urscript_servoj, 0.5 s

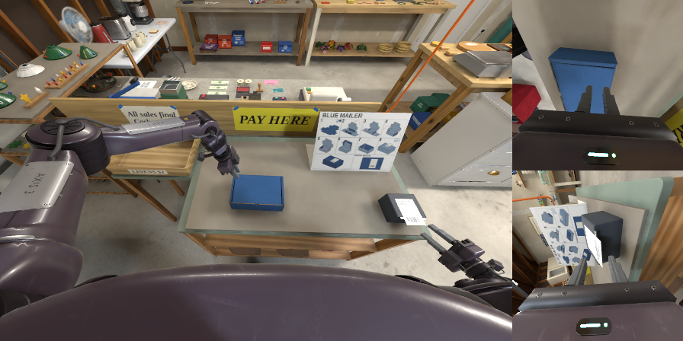R joints -20 58 -35 30 57 58 16, 303 -657 109, 90 23 -36, -37 1 -93, 40. L joints 83 27 -107 75 -56 11 46, 543 83 154, -1 -29 -96, 100 -5 0, 20. Torso joints 874. Base. Head 0 55. Camera 126 -3 774, 57 0 -82, 0 -100 0
servoj([-0.3500, 1.0154, -0.6163, 0.5301, 1.0012, 1.0152, 0.2734]) # right
rq_move(162) # right
servoj([1.4424, 0.4759, -1.8733, 1.3064, -0.9724, 0.1856, 0.8108]) # left
rq_move(209) # left
set_torso([0.874])
set_base([0.000, 0.000, 0.0000])
set_head([-0.0003, 0.9614])

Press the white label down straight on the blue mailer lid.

servoj([-0.2539, 0.9996, -0.6732, 0.5141, 0.9174, 1.0057, 0.2083]) # right
rq_move(173) # right
servoj([1.4422, 0.4752, -1.8734, 1.3050, -0.9725, 0.1861, 0.8105]) # left
set_base([0.000, 0.000, -0.0004])
